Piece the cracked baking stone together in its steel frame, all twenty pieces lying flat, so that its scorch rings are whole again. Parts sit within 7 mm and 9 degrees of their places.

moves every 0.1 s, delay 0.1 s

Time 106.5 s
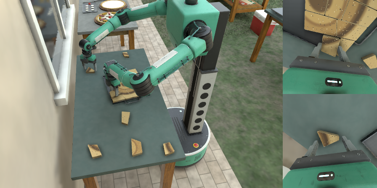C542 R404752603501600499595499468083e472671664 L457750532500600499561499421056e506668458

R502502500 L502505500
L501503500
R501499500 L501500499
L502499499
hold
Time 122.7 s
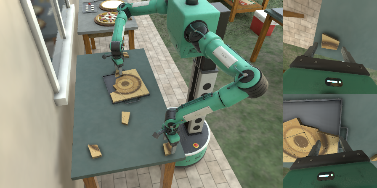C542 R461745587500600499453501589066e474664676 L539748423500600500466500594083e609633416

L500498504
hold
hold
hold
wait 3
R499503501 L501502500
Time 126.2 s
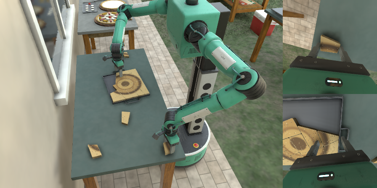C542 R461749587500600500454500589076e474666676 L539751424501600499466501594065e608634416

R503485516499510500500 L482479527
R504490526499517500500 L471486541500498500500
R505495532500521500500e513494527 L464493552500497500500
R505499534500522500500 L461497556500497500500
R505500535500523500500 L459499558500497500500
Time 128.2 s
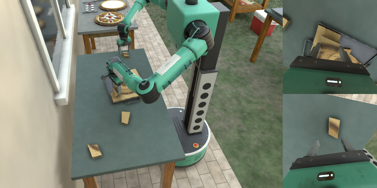C542 R469744654501600499589500546076e517652725 L459744535500600499446501584065e512677455

R504506517501513500500 L479503529
R503506511501508500500 L486503518501499501500
R502505506500505500500 L492503509
R501503502 L497502504500499500500
hold
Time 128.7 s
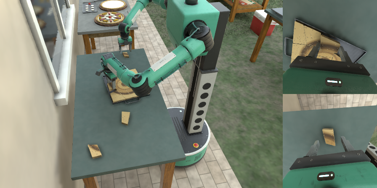C542 R470748662500600499596500529076e523650728 L450746547500600500444500583065e503680471

hold
hold
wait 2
R501499498 L501499497
hold
hold
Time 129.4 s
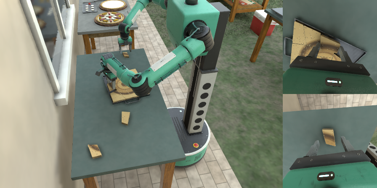C542 R470748661500600499596500529076e523651728 L450746547500600499444500583065e503680471

R502498499
hold
hold
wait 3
R500502500 L501503499
R499506500 L501507498
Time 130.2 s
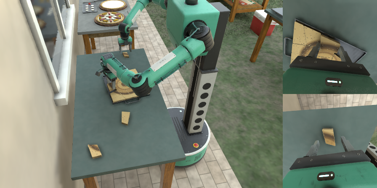C542 R470748661500600499596500529076e523651728 L450746547500600500444500583065e503680471

R499508500501500501500 L501508498
R500508500 L501506499
R500507499 L503505500
R501506499 L505505499
R501504499 L504505499
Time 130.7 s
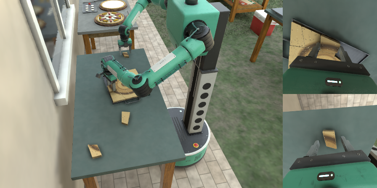C542 R469753661500600499596500529076e521652727 L451750547500600500444500583065e504682472

L502504499
R501500500 L501502499
hold
hold
R502499499
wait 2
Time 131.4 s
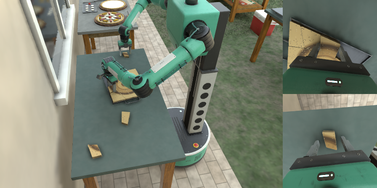C542 R470754662500600499596500529076e521653726 L451752547500600500444500583065e504683472

R501498499500500500460 L501499499500500500510
R501498499500500500460
R501499499500500500460
R501499499500500500460
R501499499500500500490
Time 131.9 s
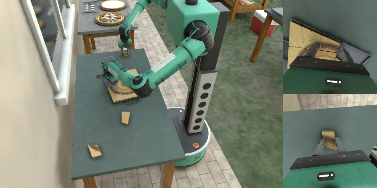C542 R470754661500600499596500529038e521653726 L451752546500600499444501583075e504683472

R501499500500500500490
R501498500500500500490 L502498500
R501493499 L502494500
R501485498 L501488498
R500478495500498500500 L501483494500499500500
R499475489500494500500 L501480487500496500500
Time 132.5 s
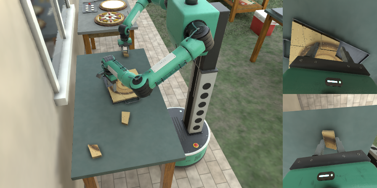C542 R470750661500600499596500530038e522652727 L451749546500600499444501583075e504682471

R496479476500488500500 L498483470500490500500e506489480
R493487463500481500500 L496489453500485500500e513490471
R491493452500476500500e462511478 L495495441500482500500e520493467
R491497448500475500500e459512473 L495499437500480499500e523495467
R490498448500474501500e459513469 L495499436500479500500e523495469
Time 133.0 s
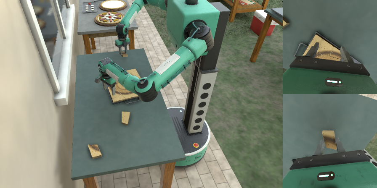C542 R466742644501600499581500558038e512654722 L449743525500600499425501567075e510677458

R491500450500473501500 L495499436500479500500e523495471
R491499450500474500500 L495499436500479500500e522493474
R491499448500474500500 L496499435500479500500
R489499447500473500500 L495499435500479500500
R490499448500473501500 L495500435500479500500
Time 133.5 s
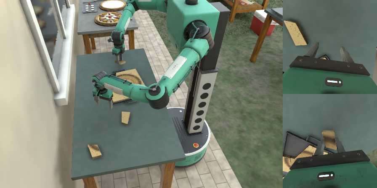C542 R460743616501600500543500590038e491660704 L446743490501600500405501532075e523674442

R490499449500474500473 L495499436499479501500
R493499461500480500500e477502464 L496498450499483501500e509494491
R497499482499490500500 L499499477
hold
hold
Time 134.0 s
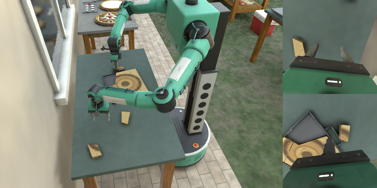C542 R456742597501600500511500599000e478663686 L443743466500600500400500506075e530671436

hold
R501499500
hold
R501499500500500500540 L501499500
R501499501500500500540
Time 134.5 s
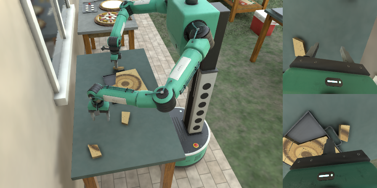C542 R456742597501600499511501599000e478663686 L443743466500600499400500506075e530671436

R501499501500500500540
R501500501500500500530
hold
hold
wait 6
R501499502
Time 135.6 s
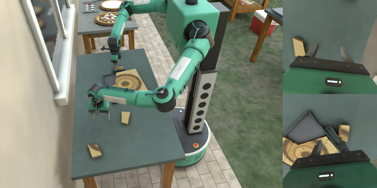C542 R456743597501600499511500599055e479663686 L443743466500600499400500506075e530671436

hold
hold
hold
R501499502 L501499496500499500490
R501499505500501500500 L500499490500496500500
R502500511500502500500 L499499477500492500500
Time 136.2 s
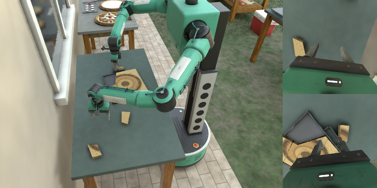C542 R456743598501600499511500599055e479663686 L443743466500600499400500506067e530671436

R504500516500502501500 L497499464500488500500
R505499520500503501500 L496499455500485500500
R504499522500504500500 L496499451500484500500
R504500522500504500500 L496500449500483501500e496497500
R504501521500503500500 L495502450500483501500e494496502
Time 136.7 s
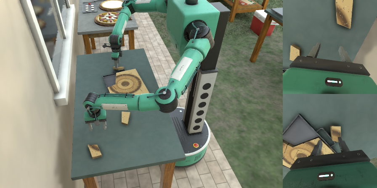C542 R458743606500600499516500599055e483662694 L441743446501600500401501483065e532671434

R503501519500503500500 L496504456499485500500
R503501516500503500500 L497506464499488500500
R503502513 L498507473500491500500
R502502509500501500500 L499507482500494500500
R501501505 L500505490499497501500
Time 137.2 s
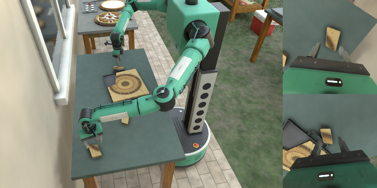C542 R459744616500600499521501598055e489661701 L439746424501600500409501459065e529670436

R501501503 L501503496499498501500
hold
hold
L501499501
hold
R501499500
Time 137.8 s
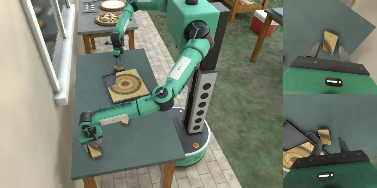C542 R459744617500600499522501598055e490661702 L439748421500600500410500455065e528671437

hold
L501498502
hold
hold
L501499501
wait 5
R500501497495500502500 L502502501
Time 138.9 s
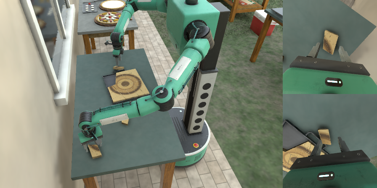C542 R459744617500600499522501598055e490661702 L439748421500600500410500456065e528671437

R499502494490500503500 L502505500
R499502494488500503500 L502508500
R499501495489500502500 L501508501
R499501494490500502500 L501507501
R499501494490500502500 L501505500
